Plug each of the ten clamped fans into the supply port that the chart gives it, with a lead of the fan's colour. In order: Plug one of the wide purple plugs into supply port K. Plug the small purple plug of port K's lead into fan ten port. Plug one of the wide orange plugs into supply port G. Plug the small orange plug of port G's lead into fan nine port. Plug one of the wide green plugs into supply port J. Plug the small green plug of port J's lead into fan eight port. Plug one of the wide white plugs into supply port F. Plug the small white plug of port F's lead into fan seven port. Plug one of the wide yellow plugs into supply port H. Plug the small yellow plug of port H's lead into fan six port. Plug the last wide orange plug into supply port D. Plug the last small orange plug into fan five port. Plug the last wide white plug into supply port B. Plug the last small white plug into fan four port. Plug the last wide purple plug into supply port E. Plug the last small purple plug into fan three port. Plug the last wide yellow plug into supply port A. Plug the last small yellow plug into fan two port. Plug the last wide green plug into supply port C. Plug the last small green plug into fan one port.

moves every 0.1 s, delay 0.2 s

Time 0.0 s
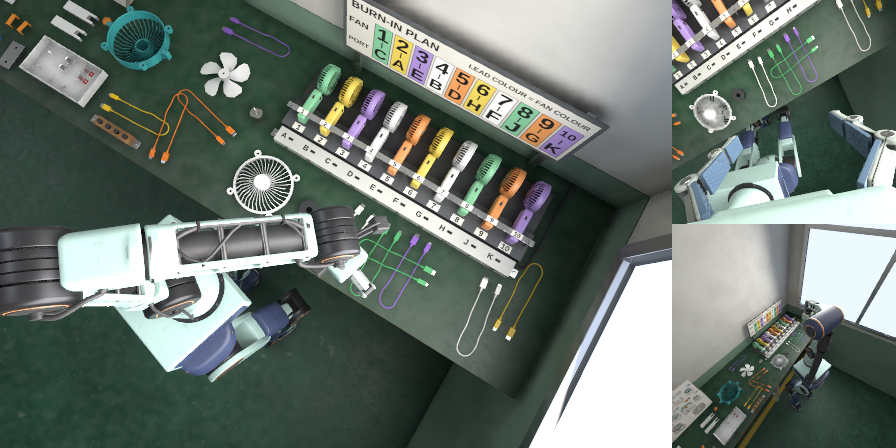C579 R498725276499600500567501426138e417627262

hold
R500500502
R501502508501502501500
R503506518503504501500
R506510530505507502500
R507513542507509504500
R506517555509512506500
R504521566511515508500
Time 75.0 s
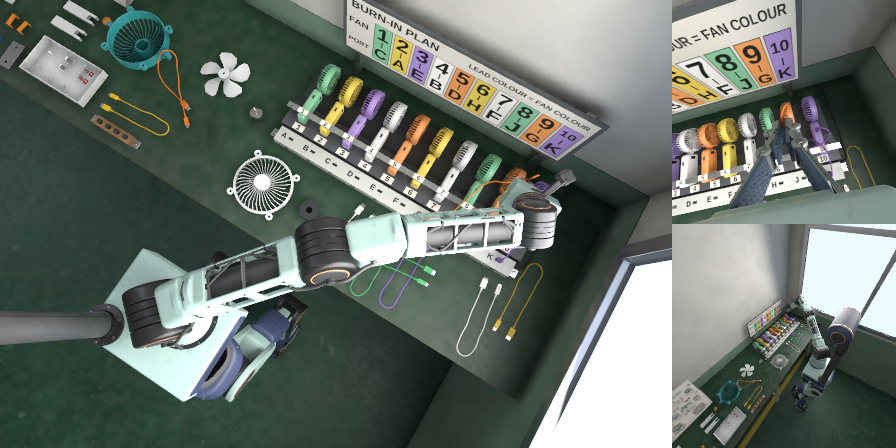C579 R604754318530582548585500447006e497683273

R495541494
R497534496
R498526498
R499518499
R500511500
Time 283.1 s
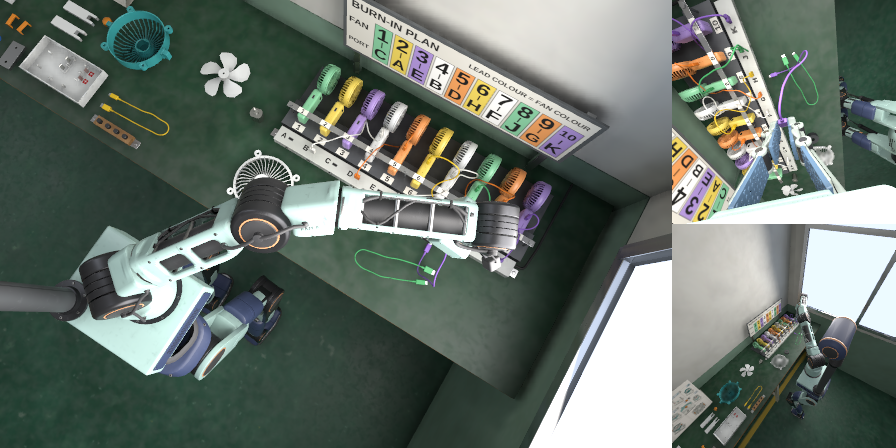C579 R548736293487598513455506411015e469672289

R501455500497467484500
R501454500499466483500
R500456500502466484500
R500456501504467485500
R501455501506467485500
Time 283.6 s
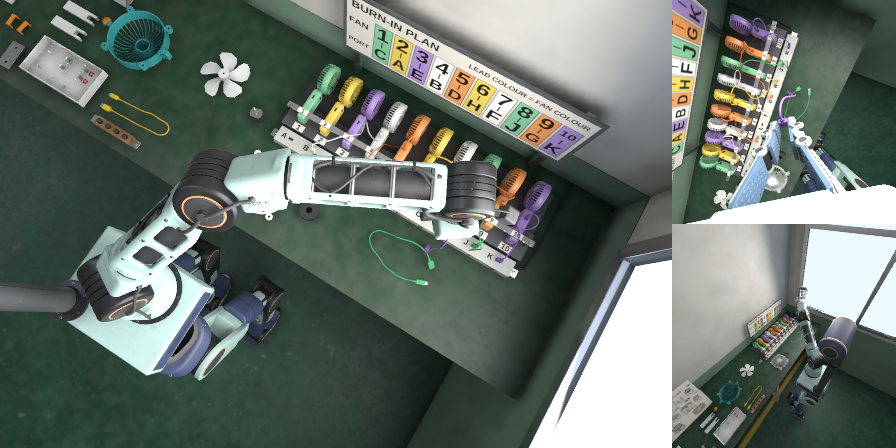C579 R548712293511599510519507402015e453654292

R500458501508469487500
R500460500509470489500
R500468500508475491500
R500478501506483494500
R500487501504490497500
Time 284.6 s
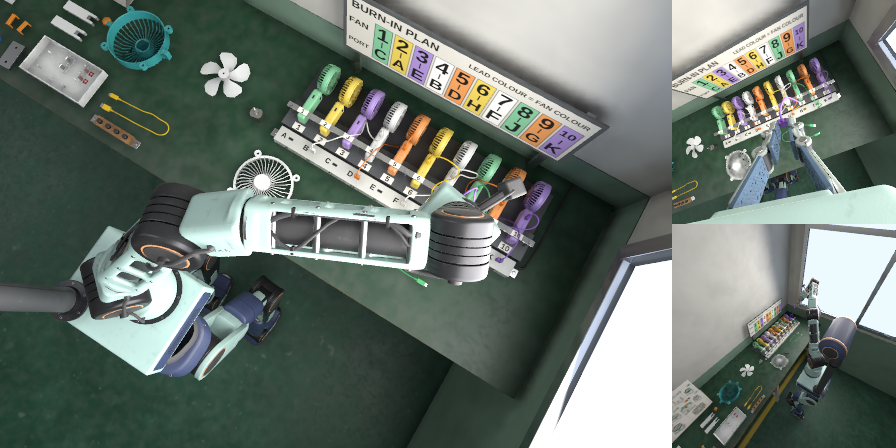C579 R548687294521590538575509435015e449646278

hold
hold
hold
hold
hold
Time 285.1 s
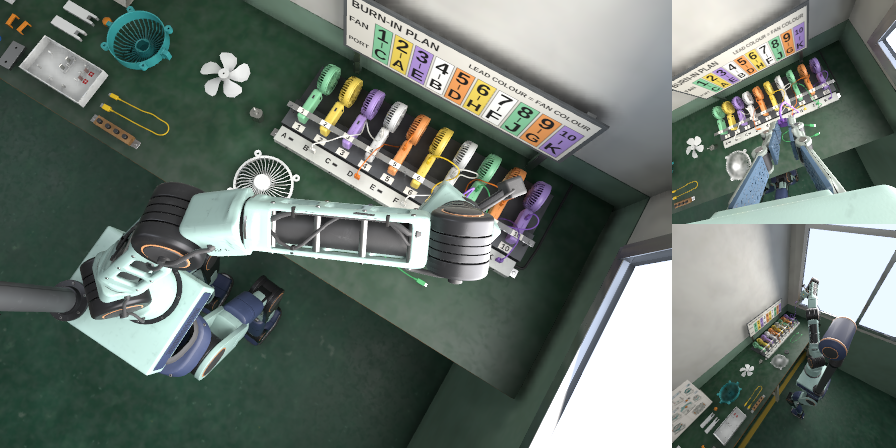C579 R548687294521590538575509435015e449646278

hold
hold
hold
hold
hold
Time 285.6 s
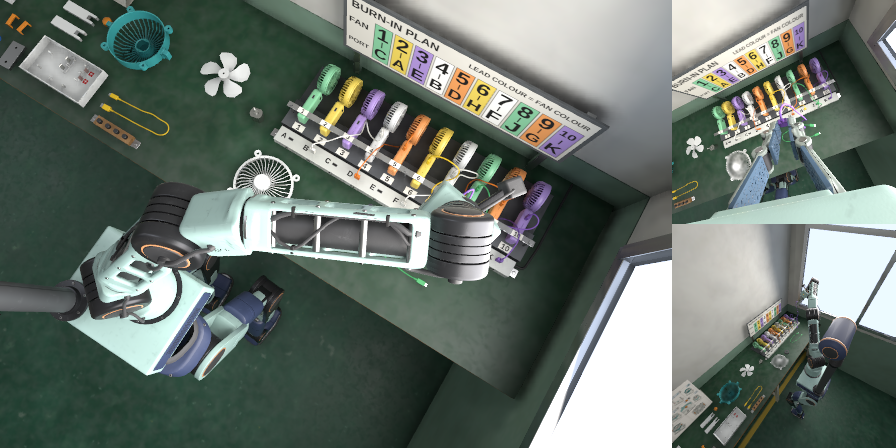C579 R548687294521590538575510435015e449646278

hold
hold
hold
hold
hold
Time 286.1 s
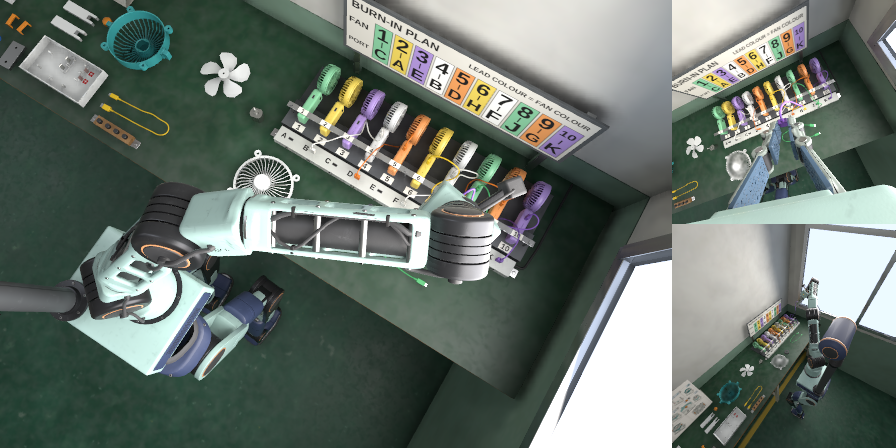C579 R548687294521590538575510435015e449646278

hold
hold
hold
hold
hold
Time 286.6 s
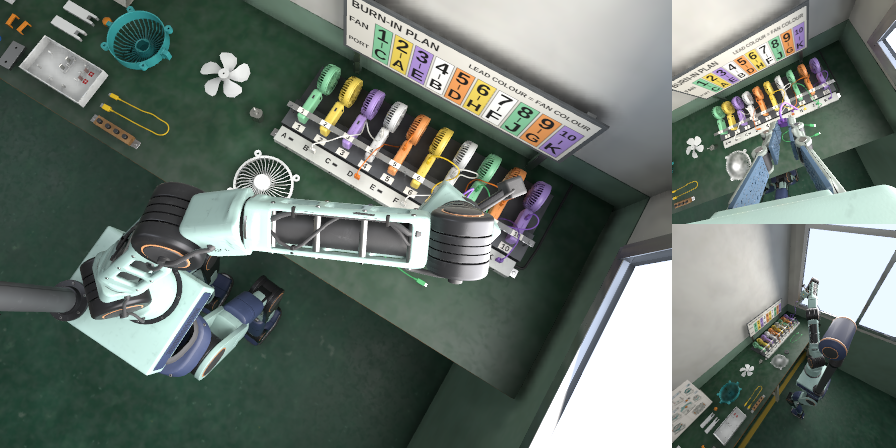C579 R548687294521590538575510435015e449646278

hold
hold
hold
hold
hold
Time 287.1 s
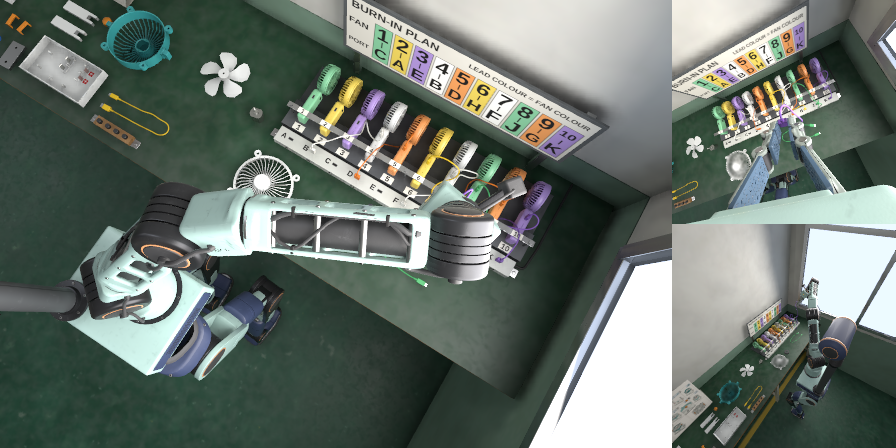C579 R548687294521590538575510435015e449646278

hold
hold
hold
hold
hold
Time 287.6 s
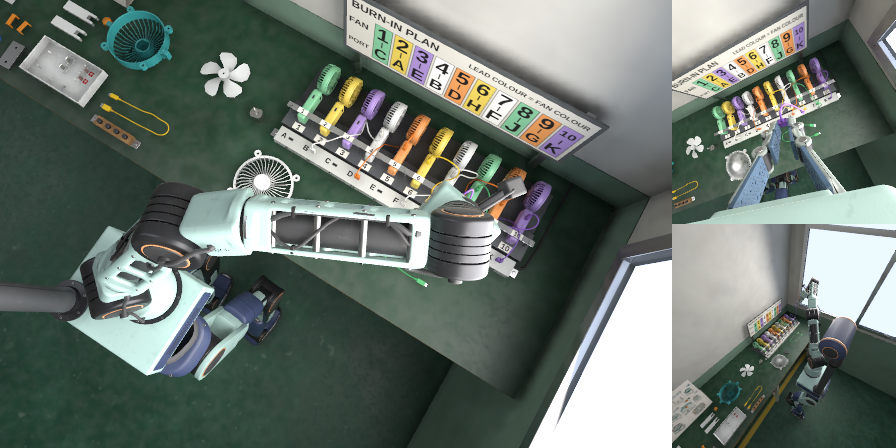C579 R548687294521590538575510435015e449646278

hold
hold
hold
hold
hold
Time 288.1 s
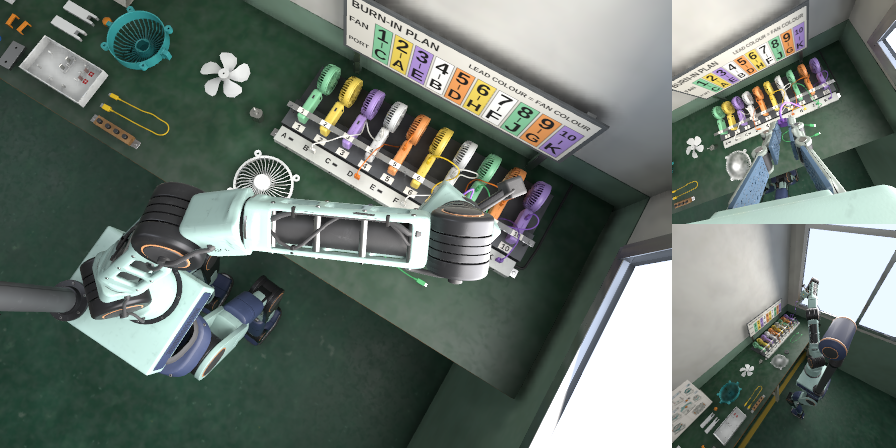C579 R548687294521590538575509435015e449646278

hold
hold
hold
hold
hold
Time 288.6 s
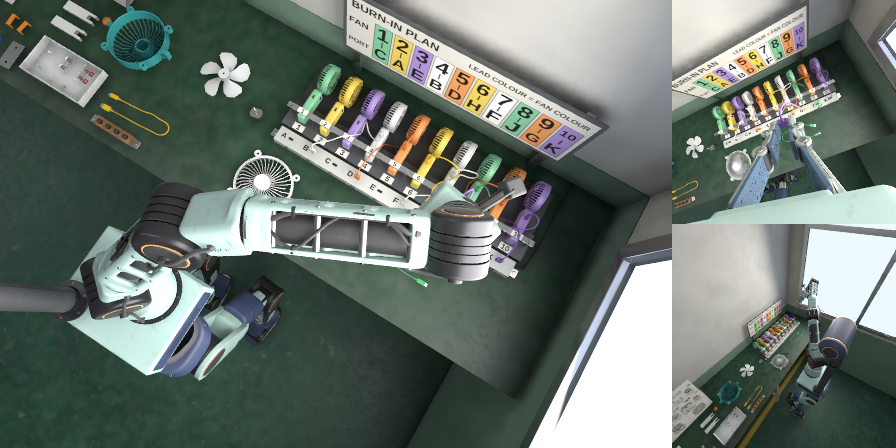C579 R548687294521590538575509435015e449646278

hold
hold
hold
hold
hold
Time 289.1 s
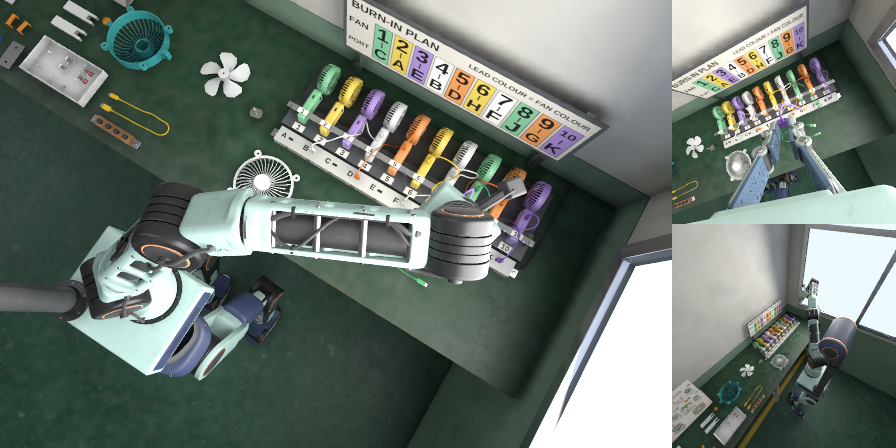C579 R548687294521590538575510435015e449646278

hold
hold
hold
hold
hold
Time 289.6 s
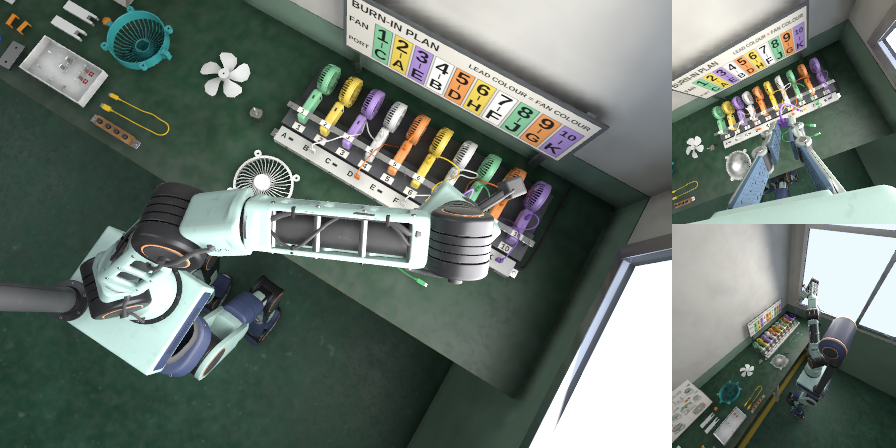C579 R548687294521590538575509435015e449646278

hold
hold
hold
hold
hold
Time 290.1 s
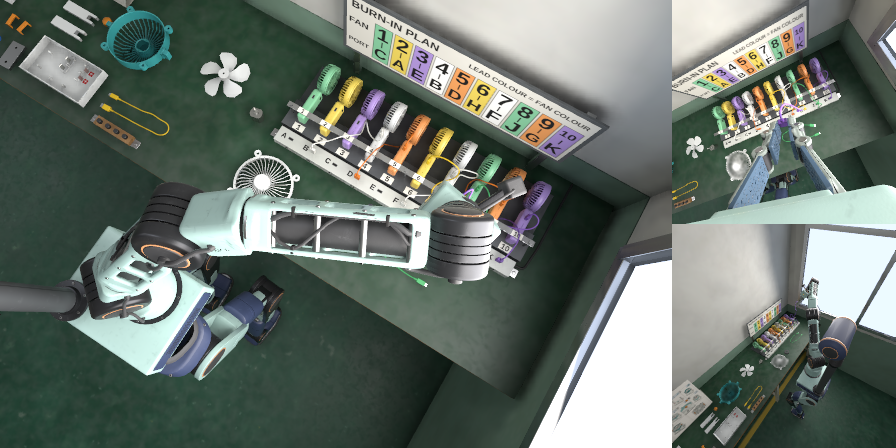C579 R548687294521590538575510435015e449646278

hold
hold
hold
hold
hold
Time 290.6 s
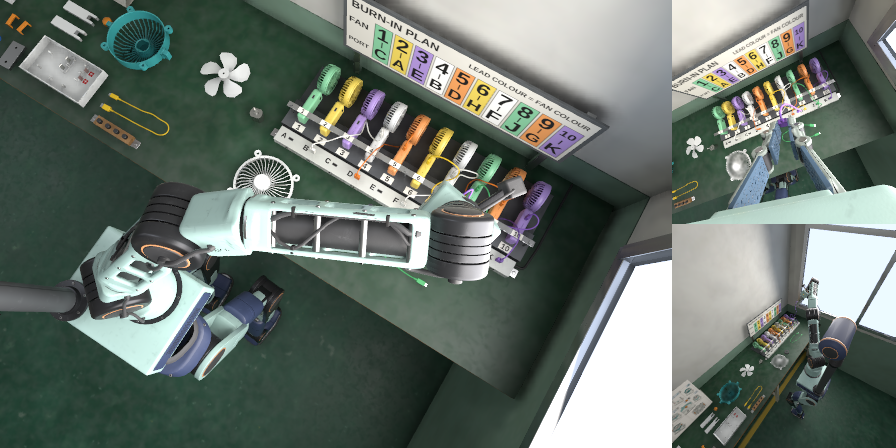C579 R548687294521590538575510435015e449646278

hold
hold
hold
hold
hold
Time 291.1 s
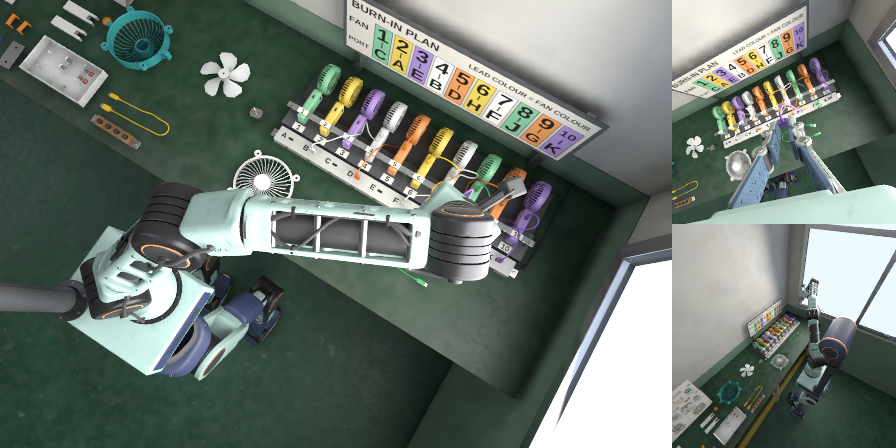C579 R548687294521590538575510435015e449646278

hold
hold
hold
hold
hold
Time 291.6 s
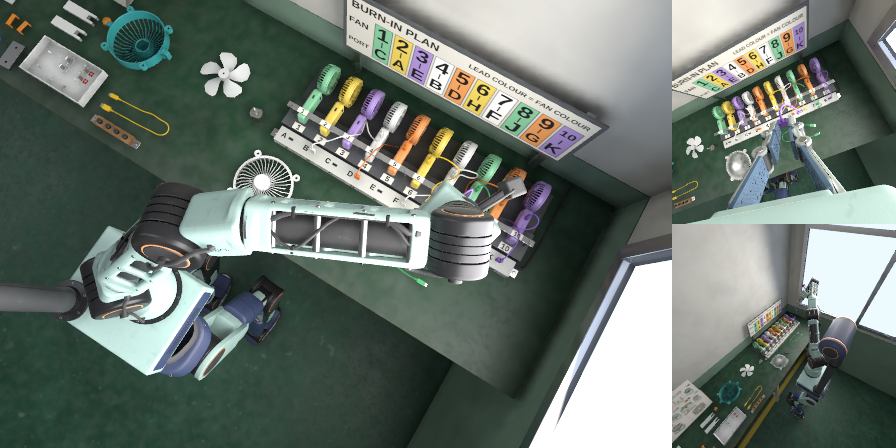C579 R548687294521590538575510435015e449646278

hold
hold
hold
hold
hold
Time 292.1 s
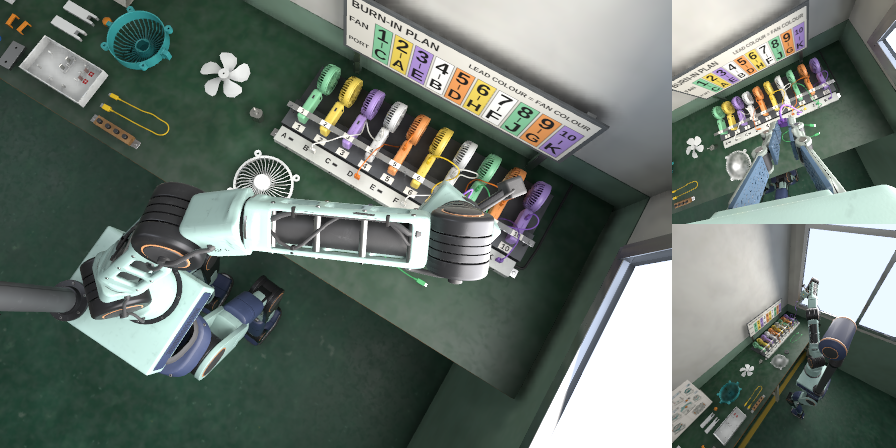C579 R548687294521590538575509435015e449646278

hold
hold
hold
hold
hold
R493503499499489499500
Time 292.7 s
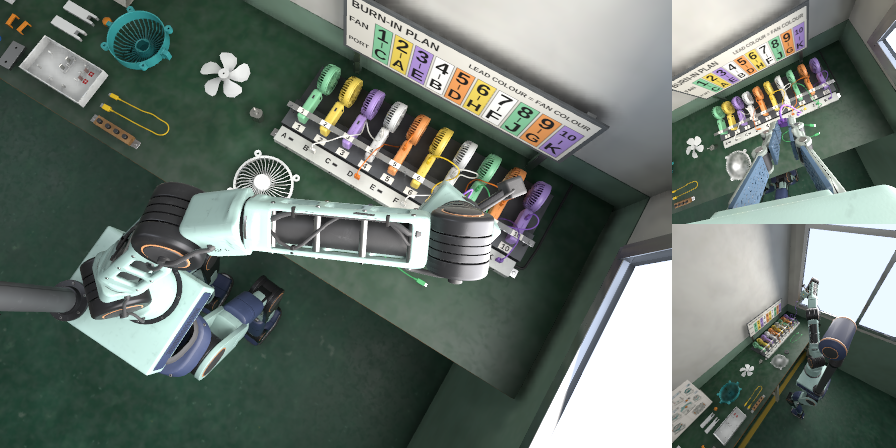C579 R548687294521590538575509435015e449646278

R485507498499476499500
R479509496499467499500e509506493
R477510495499463499500e511508493
R471511495499461499500e507504494
R464512493499460499500e500499496
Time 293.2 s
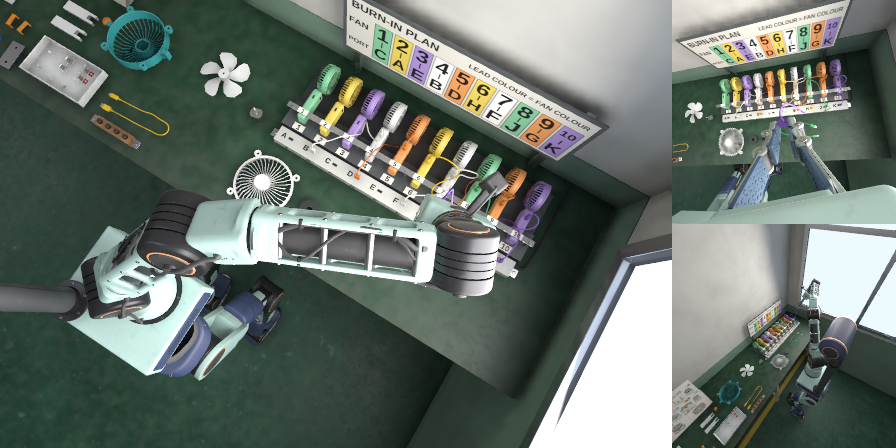C579 R540690293506590542596506473015e452648275

R460511493499461498500e493495499
R458510493499461498500e488492501
R457510492499459498500
R459510492500460499500
R463510493500462499500
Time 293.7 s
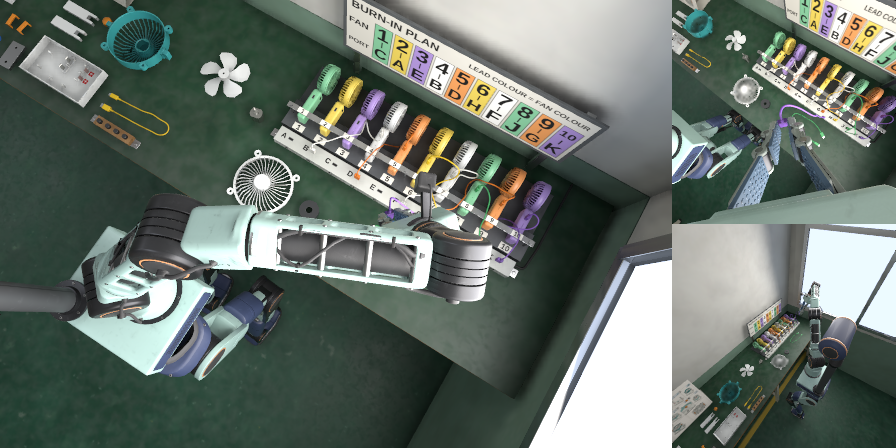C579 R519696289480591536589502546015e447644274

R468509494500466499500
R473506495500474499500
R477504496500484500500
R480502496500492500500
R484501497
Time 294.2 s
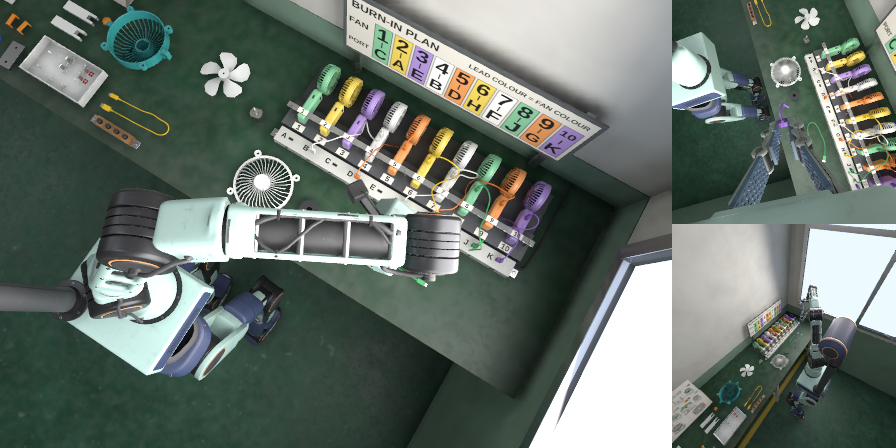C579 R502700286465591522553500585015e439639274

R489500498
R492500498
hold
hold
hold
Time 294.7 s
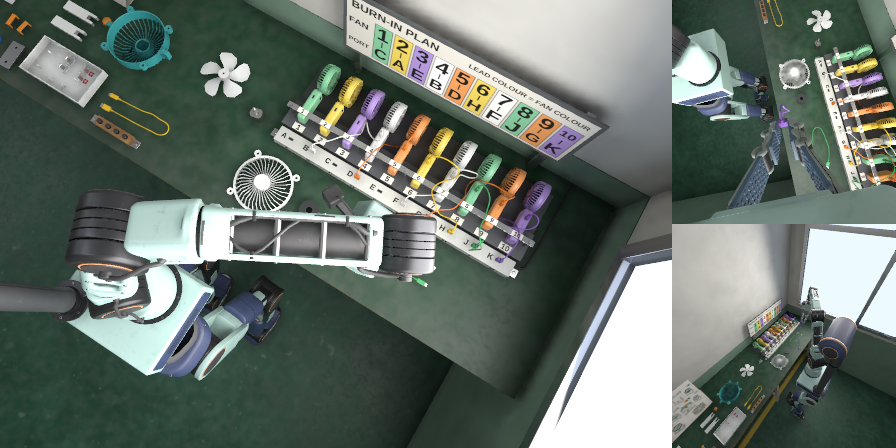C579 R497701284465591521551500586015e433636273

hold
hold
hold
hold
hold
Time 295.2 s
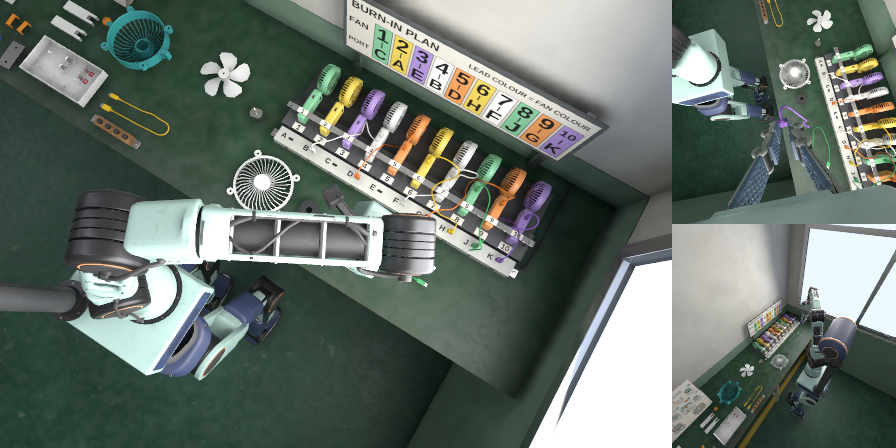C579 R497701284465591521551500586015e433636273

hold
hold
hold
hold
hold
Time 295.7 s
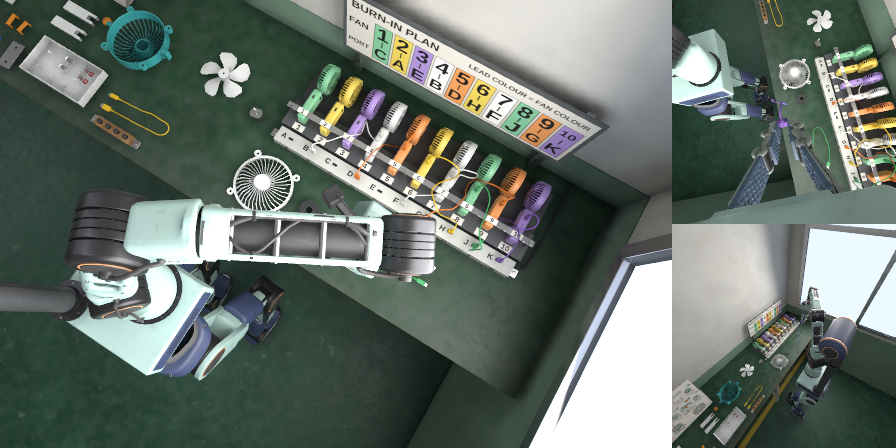C579 R497701284465591521551500586015e433636273

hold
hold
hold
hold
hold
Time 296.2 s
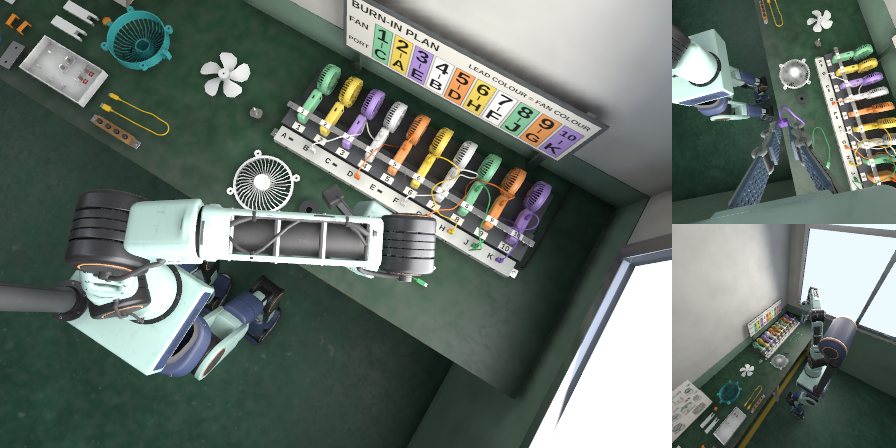C579 R497701284465591521551500586015e433636273

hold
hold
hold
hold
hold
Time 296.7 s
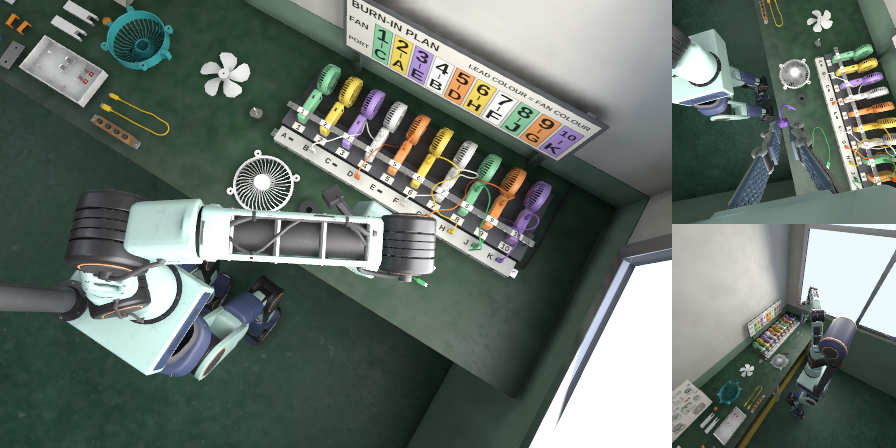C579 R497701284465591521551500586015e433636273

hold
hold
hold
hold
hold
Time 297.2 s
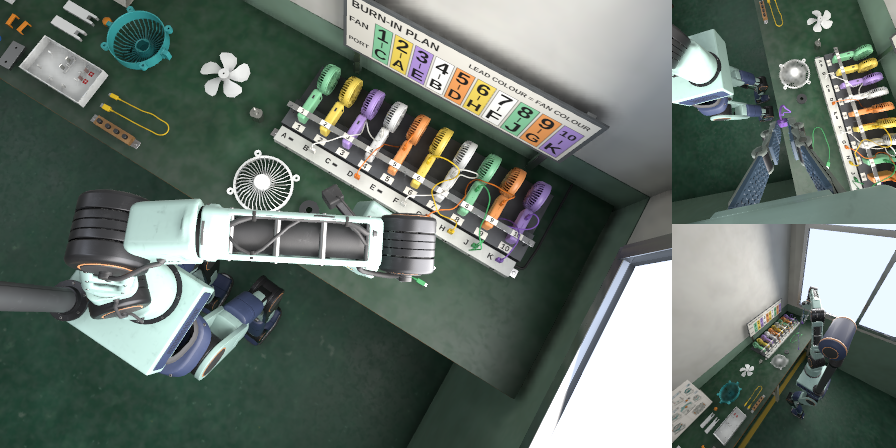C579 R497701284465591521551500586015e433636273

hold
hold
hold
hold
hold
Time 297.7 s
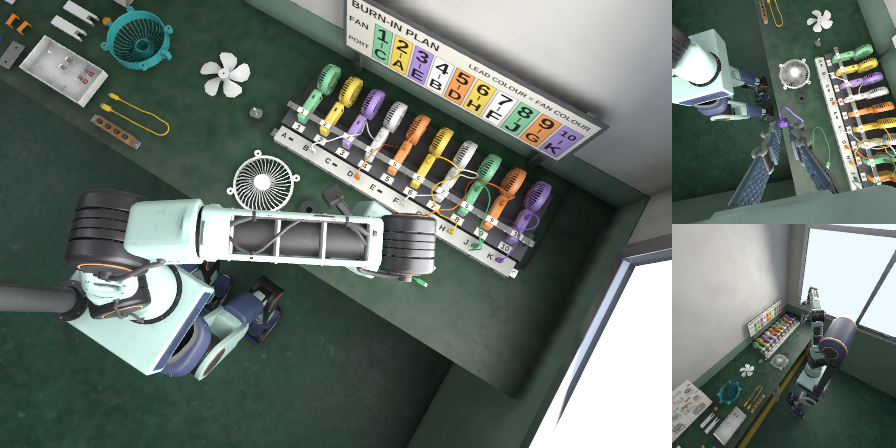C579 R497701284465591521551500586015e433636273

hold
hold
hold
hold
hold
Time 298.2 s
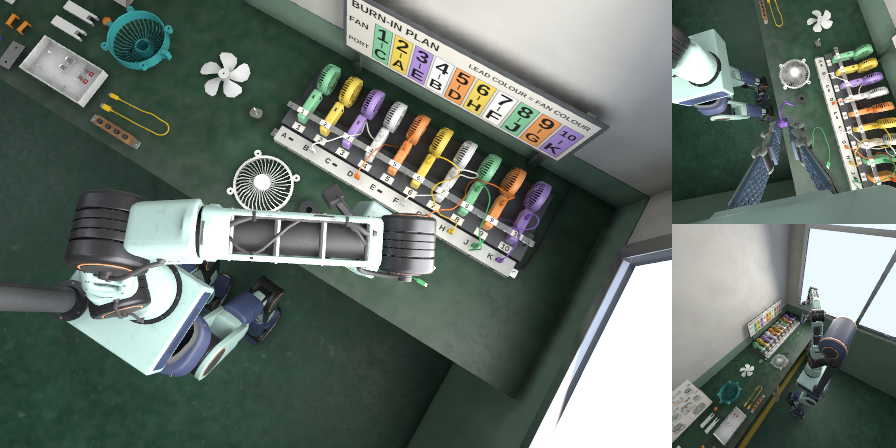C579 R497701284465591521551500586015e433636273

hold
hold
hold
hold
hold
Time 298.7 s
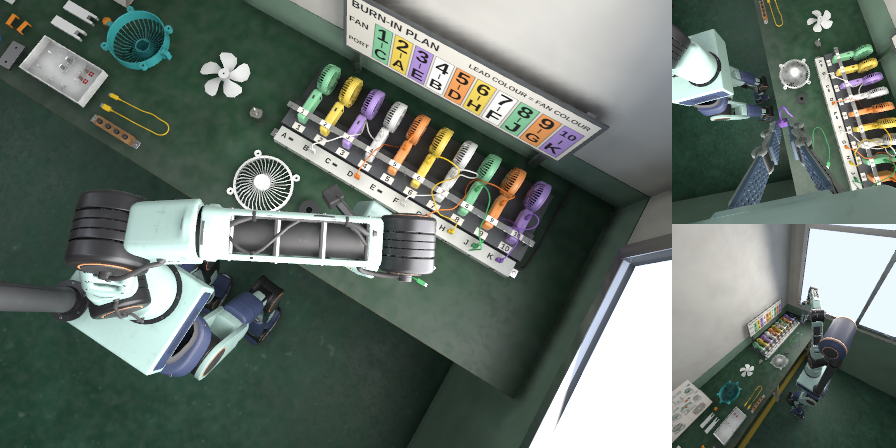C579 R497701284465591521551500586015e433636273

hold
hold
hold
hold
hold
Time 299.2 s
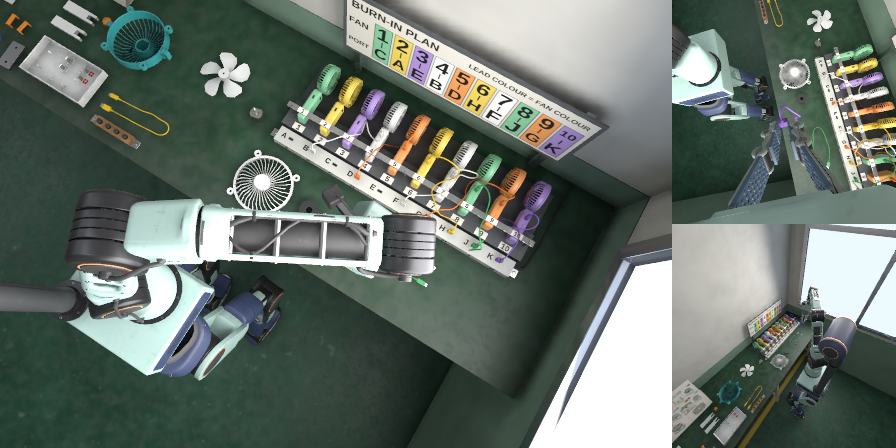C579 R497701284465591521551500586015e433636273

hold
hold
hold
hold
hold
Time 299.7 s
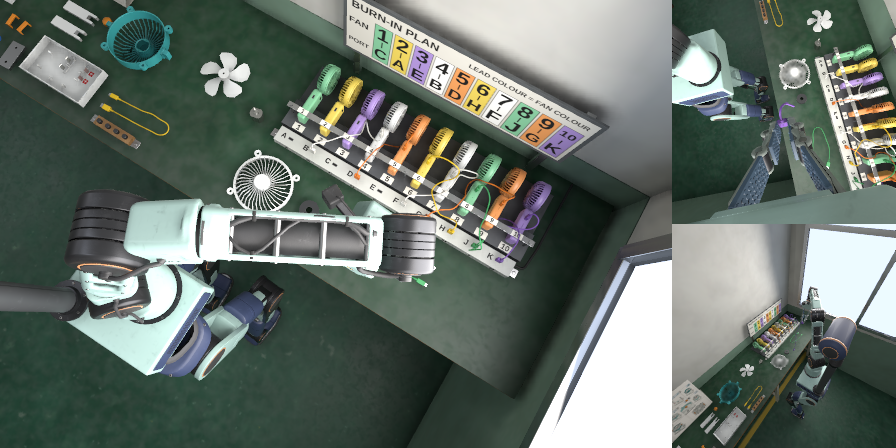C579 R497701284465591521551500586015e433636273

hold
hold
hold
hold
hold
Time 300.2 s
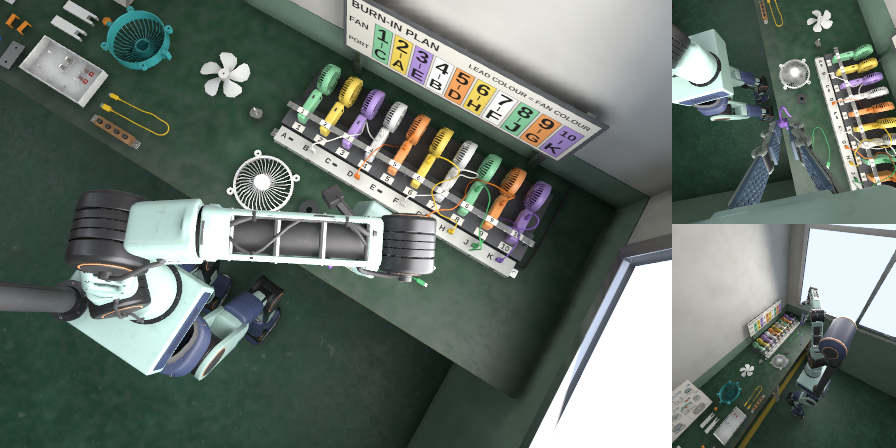C579 R497701284465591521551500586015e433636273

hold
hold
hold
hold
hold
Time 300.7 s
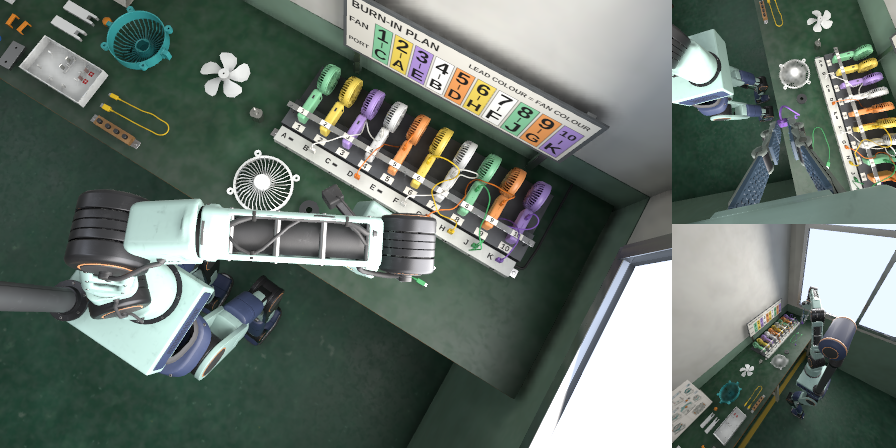C579 R497701284465591521551500586015e433636273

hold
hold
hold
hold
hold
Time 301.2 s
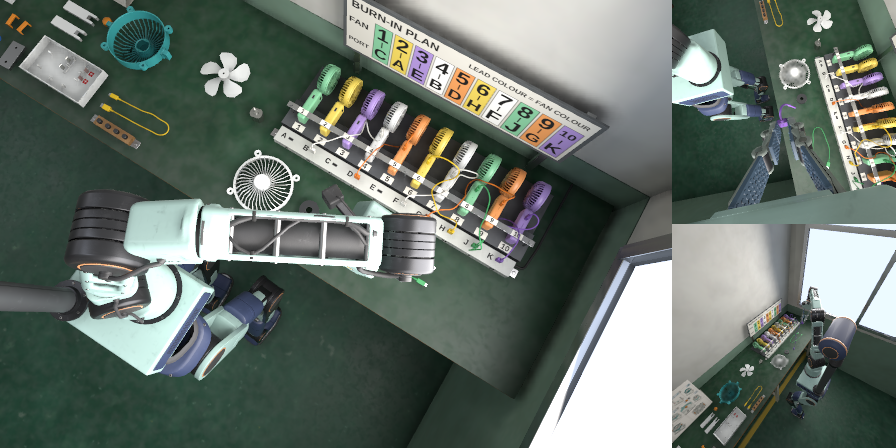C579 R497701284465591521551500586015e433636273

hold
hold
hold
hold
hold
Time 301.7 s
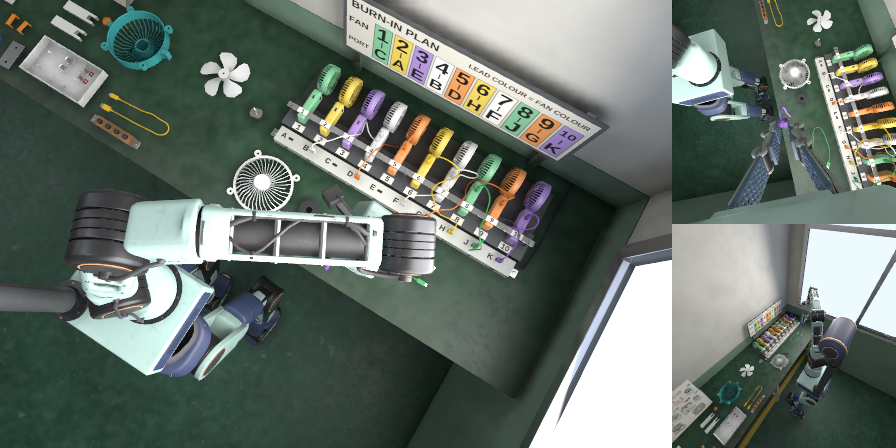C579 R497701284465591521551500586015e433636273

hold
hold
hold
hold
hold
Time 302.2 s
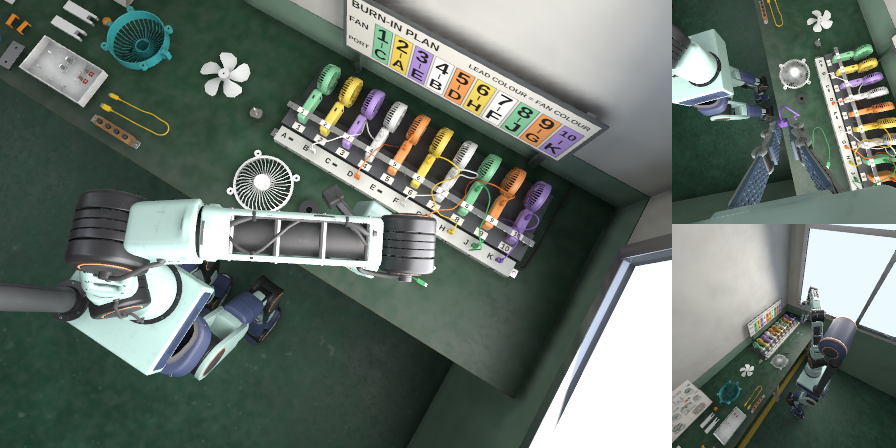C579 R497701284465591521551500586015e433636273

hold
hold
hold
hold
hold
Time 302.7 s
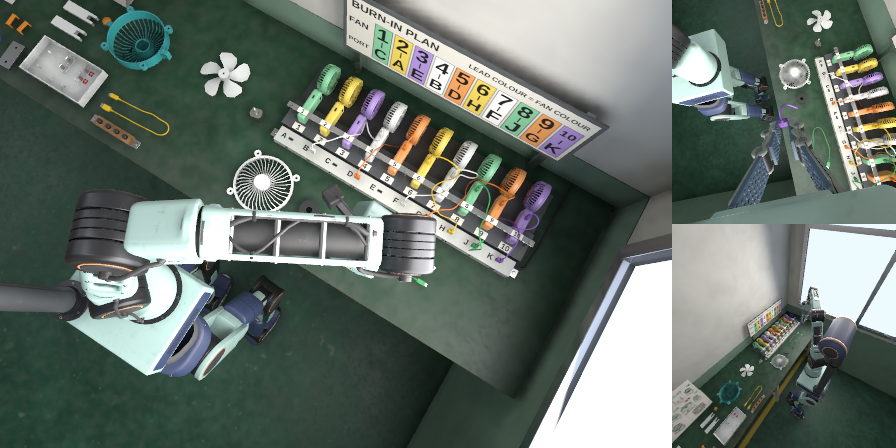C579 R497701284465591521551500586015e433636273

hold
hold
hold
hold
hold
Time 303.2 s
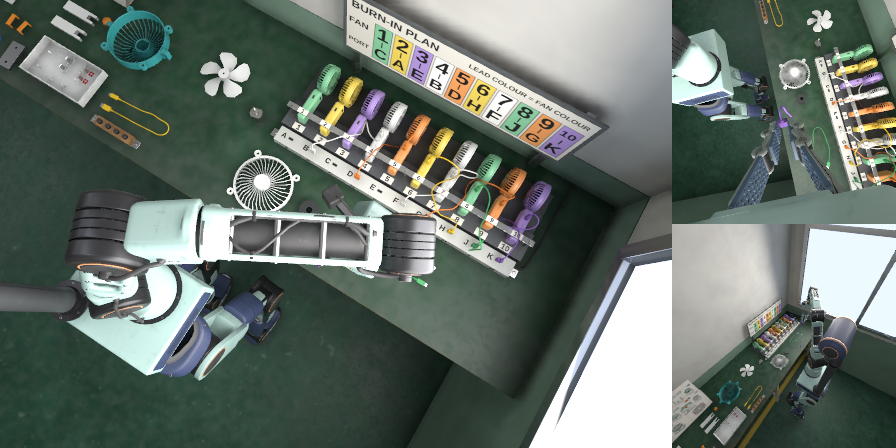C579 R497701284465591521551500586015e433636273

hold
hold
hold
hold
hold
